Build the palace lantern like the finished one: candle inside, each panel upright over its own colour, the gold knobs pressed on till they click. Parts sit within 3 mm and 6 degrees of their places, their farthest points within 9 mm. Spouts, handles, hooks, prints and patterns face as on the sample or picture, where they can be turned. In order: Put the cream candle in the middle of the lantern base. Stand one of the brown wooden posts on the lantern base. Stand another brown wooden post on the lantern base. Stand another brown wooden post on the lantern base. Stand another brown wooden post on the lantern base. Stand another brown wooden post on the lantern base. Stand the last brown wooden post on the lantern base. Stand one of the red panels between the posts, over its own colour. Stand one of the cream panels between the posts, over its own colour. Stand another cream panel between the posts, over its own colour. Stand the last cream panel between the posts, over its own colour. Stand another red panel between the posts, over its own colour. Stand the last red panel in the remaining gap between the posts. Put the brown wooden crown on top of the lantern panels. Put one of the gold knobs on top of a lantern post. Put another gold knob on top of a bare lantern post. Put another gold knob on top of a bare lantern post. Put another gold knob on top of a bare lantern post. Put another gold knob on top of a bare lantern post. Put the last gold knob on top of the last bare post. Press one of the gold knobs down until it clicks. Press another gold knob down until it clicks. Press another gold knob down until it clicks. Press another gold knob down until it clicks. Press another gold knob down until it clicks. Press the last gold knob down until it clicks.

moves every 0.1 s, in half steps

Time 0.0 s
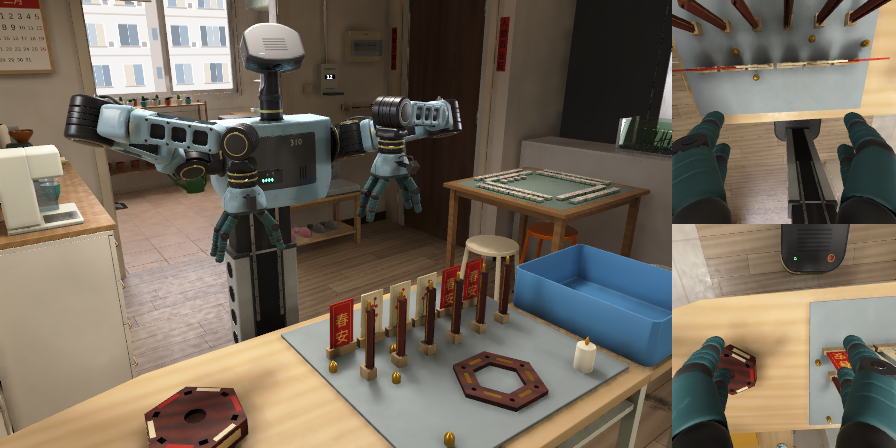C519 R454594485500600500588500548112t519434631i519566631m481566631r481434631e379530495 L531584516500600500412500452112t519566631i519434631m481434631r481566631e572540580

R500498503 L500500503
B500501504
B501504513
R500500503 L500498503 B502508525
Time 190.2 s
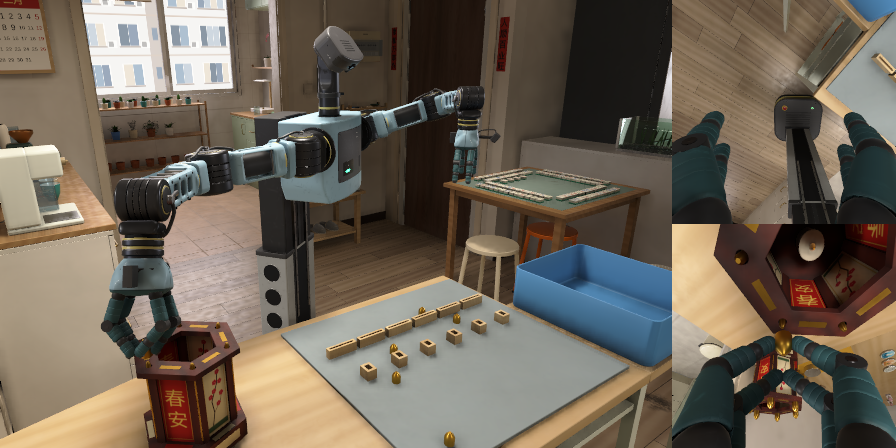C519 R427603404499593462600500498013t519485631i519514631m481506628r481492628e433558501 L596584604500600500463500407112t519566631i519434631m481434631r481566631e586541679

R498516509
R498514506
R499514504
R500512503
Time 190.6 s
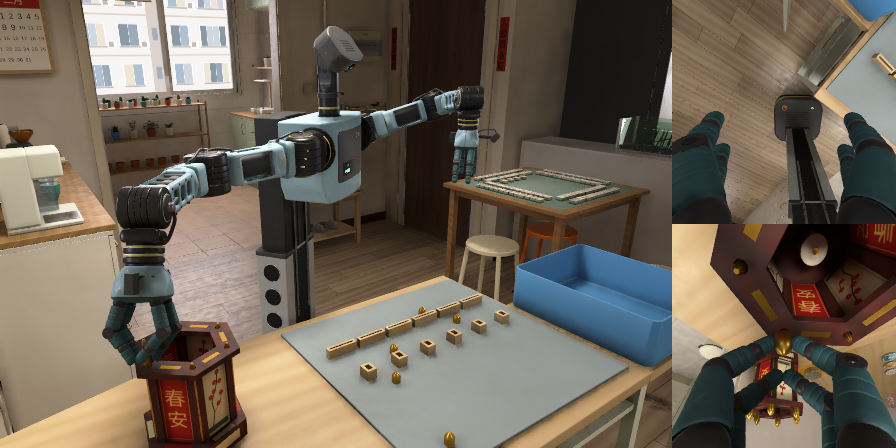C519 R427606404499593462600500498013t519485631i519514631m481506628r481492628e432558502 L596584604500600500463500407112t519566631i519434631m481434631r481566631e586541679

R500508503
hold
hold
hold
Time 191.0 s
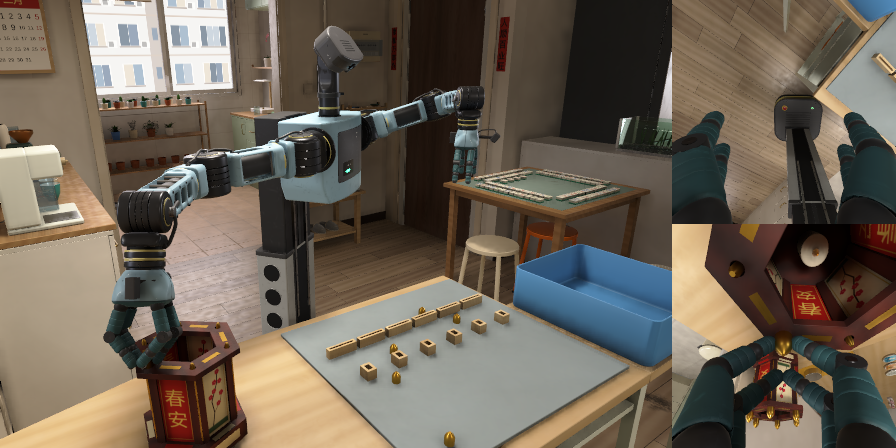C519 R427607404499593462600500498013t519485631i519514631m481506628r481492628e432559502 L596584604500600500463500407112t519566631i519434631m481434631r481566631e586541679

hold
hold
R499498504
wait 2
R499496504t500504499i500492498
Rt500501500i500497499m500499500r500501500
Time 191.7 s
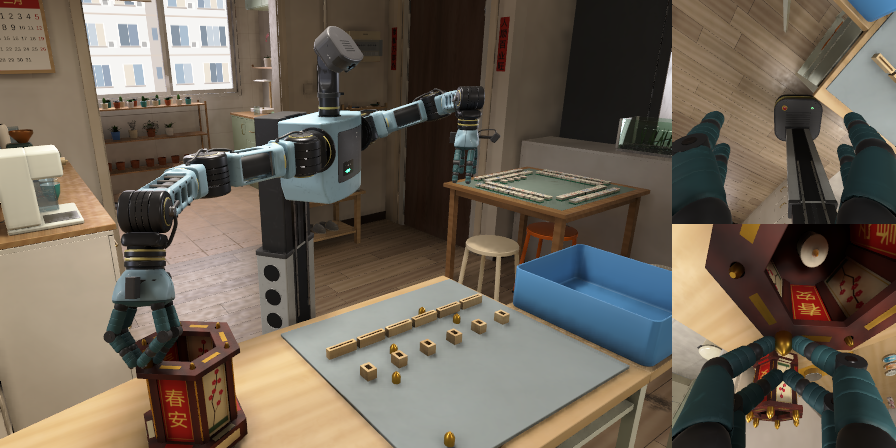C519 R427607404499593462600500499013t519485631i519514631m481506628r481492628e432559502 L596584604500600500463500407112t519566631i519434631m481434631r481566631e586541679

Rt500499500i500501500m500501500r500499500
R497496503t500497500i500503500m500503500r500497500
Rt500495499i500505499m500505500r500495500
Rt500496500i500504500m500505500r500495500
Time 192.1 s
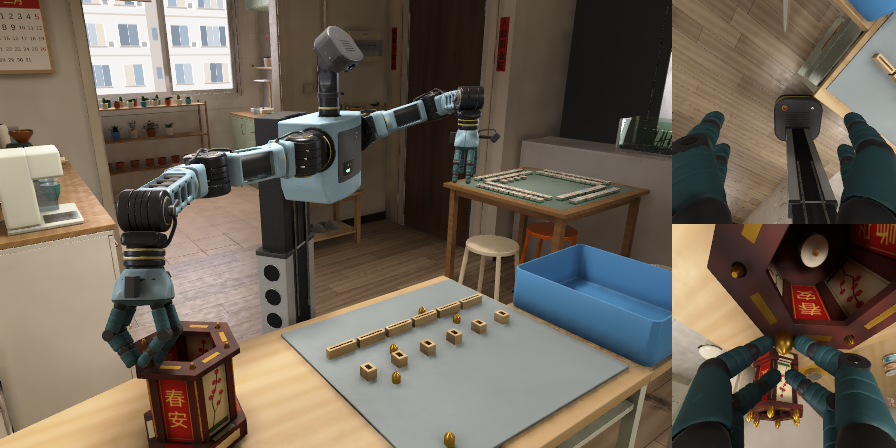C519 R427607404499593462600500498020t519481631i519518631m481509628r481489628e432559502 L596584604500600500463500407112t519566631i519434631m481434631r481566631e586541679

Rt500498500m500508501r500494501
R500494503t500496500i500505500m500512502r500490502
R505470504t500496500i500505500m500511502r500490502e501500496
R516446503500498500500m500509502
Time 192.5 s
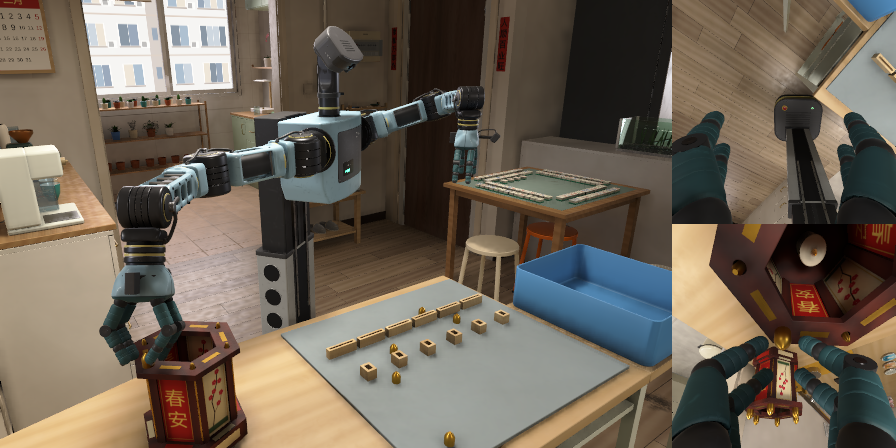C519 R428604404499593462600500499030t519477631i519523631m481520630r481479630e432558502 L596584604500600500463500407112t519566631i519434631m481434631r481566631e586541679

R556446505497492500500r500495501
R600466509494484500500m500503501
R633496510493478499500
R646520510493474499500e503510497 Le501502498
